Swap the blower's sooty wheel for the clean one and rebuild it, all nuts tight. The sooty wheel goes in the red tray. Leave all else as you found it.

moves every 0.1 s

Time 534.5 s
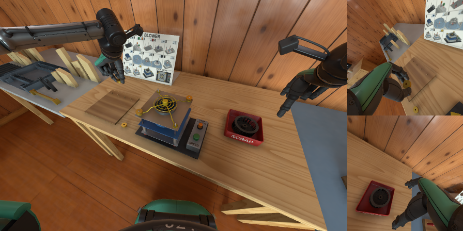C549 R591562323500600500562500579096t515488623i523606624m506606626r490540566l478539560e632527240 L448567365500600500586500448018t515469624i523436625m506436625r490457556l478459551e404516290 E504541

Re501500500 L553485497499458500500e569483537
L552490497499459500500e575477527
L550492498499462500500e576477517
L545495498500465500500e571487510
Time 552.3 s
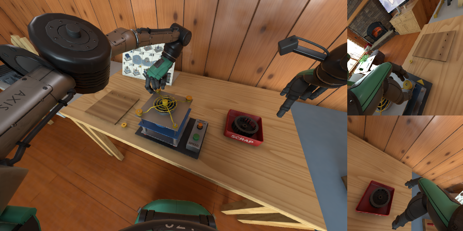C549 R591562323500600500561500579096t515488623i523606624m506606626r490540566l478539560e632527240 L485579363500600500585500552034t515478624i524429625m506429625r490460566l479461559e463520306 E504541

hold
hold
Lt500496500i500503500m500503500
L500500500t500495500i500505500m500505500
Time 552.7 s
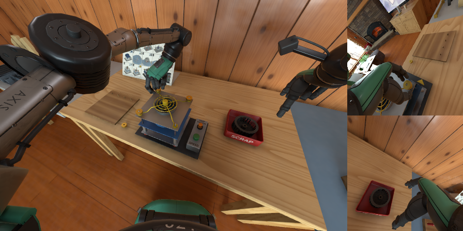C549 R591562323500600500561500579096t515488623i523606624m506606626r490540566l478539560e632527240 L485579363500600500585500553032t515477624i524429625m506429625r490460566l479461559e463520306 E504541

Lt500495500
L500500500500501500500t500495500i500505500m500505500
L500500500500502500500t500501500i500505500m500505500
L500500499500503500500t500501500i500505500m500505500
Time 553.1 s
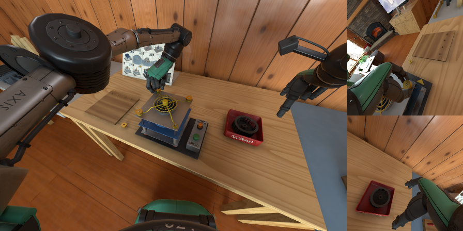C549 R591562323500600500561500579096t515488623i523606624m506606626r490540566l478539560e632527240 L485579363500600500586500551022t515473625i524436625m506436625r490460566l479461559e463520306 E504541

L499500499500509500500i499500500m500505500
L500499500500518500500t501491498i499502499m500501499
L500499501500533500500t501484496i499504498m500503498r500500497l500500498
L500499501500547500500t502482495i499507498m500504497l501500497e468471496
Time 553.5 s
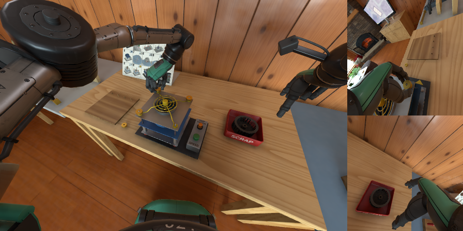C549 R591562323500600500561500579096t515488623i523606624m506606626r490540566l478539560e632527240 L485579363500600500597500525019t515471624i523436625m506438625r490460565l479461559e457515306 E504541

L500499500501554500500t501487496r500500497
L499499500501555501500t501486496i499509497m500506497r500500497l501499497
L500498500500555501500t501485495m500507497r500500497e459479489
L500499500500555501500m500506498r500500497l500500498
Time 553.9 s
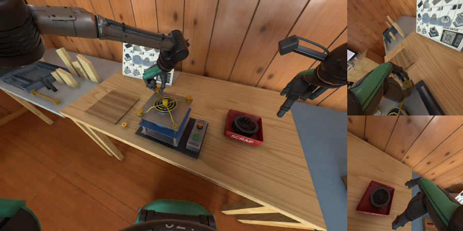C549 R591562323500600500561500579096t515488623i523606624m506606626r490540566l478539560e632527240 L485579363500600500584500446018t515471624i524437625m506438624r490460561l479460555e440504302 E504541

L500499500500555500500r500500497l500500498e454489485
L500498500500555500500t502484496i499508498l500500498
L500498500500555500500e453504483
L500498500501554500500r500499498l500499498
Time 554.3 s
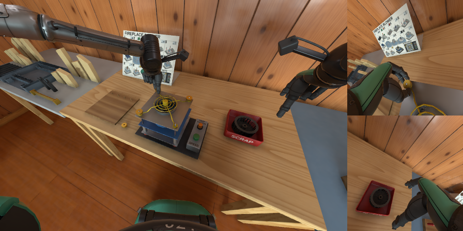C549 R591562323500600500561500579096t515488623i523606624m506606626r490540566l478539560e632527240 L485579363500600499517499402018t515470624i524436625m506438625r490460558l479460553e420502296 E504541

L500499500501549500500e465512486
L500499500500544500500
L501499500500542500500i498510497r499498499l500499499
L501499499501540500500
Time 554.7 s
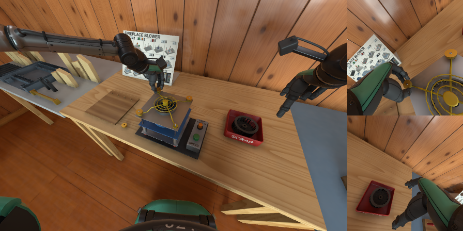C549 R591562323500600500561500579096t515488623i523606624m506606626r490540566l478539560e632527240 L485579363499600500451499413018t515470624i524436625m506438625r490459557l478459551e408509291 E504541

Re500500501 L501499499501538500500e489529501
L500499499500540500500e493542506
L500499499500543500500e502547511
L499500499500546501500
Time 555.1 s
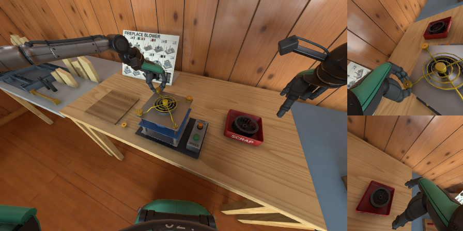C549 R591562323500600500561500579096t515488623i523606624m506606626r490540566l478539560e632527240 L485579363500600500414500449018t515470624i523436625m506438625r490458556l478459551e406524293 E504541

L500500499500551501500
L500500499500554501500
L500500498500555500500
L500501498500555501500
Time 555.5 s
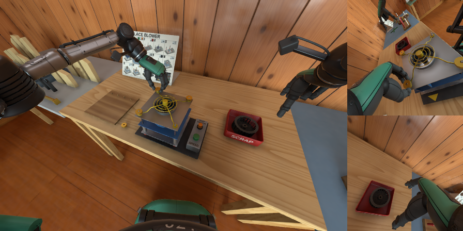C549 R591562323500600500562500579096t515488623i523606624m506606626r490540566l478539560e632527240 L485579363500600500405500532018t514470624i523436625m506437625r490458556l478459551e422532303 E504541

L499501498500550501500e565495517
L499501498500544502500
L499500498501534502500
L499500498500517502500
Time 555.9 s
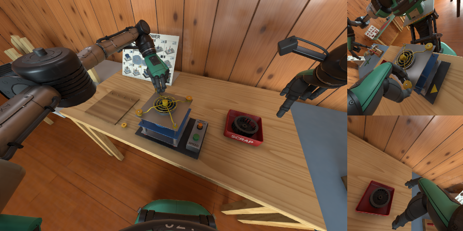C549 R591562323500600500562500579096t515488623i523606624m506606626r490540566l478539560e632527240 L485579363502600500440501580018t514471624i523438625m506439624r490458556l478459551e448530308 E504541

L498500499500505502500t504483495i499507498r500499500
hold
L498500499
Lt502490498i500504499m500502499
Lt500499500i500501500m500501500
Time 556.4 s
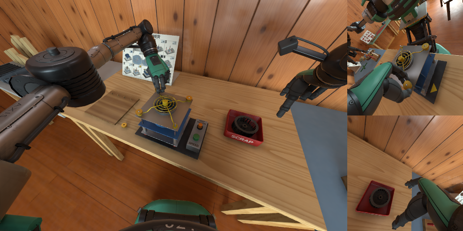C549 R591562323500600500561500579096t515488623i523606624m506606626r490540566l478539560e632527240 L485579363501600499448501585018t514472624i523438625m506439624r490457556l478459551e452530308 E504541

L498500499501499501500t500501500i500499500m500499500r500501500
L498500500501498501500t500501500i500498500m500498500
L498500501501494501500t500501500i500497500m500497500
L498500501500487501500t501501500i500496500m500497500
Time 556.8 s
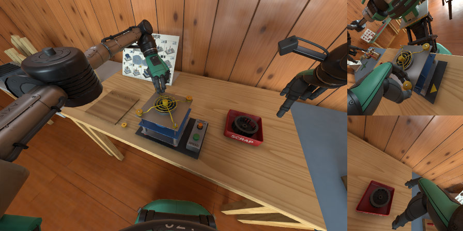C549 R591562323500600500561500579096t515488623i523606624m506606626r490540566l478539560e632527240 L485579363501600500445500583023t513475625i523436625m506437624r490458556l478459551e449530308 E504541

L498500501500476500500t501504499i500494500m500493500r500501502l500501502
L499499501500462500500t501503499i500495500r500501506l500502505e441500491
L499499500500451499500t501501500m500495501r500501506l500501504
L499499499501446499500i500498500r500501503
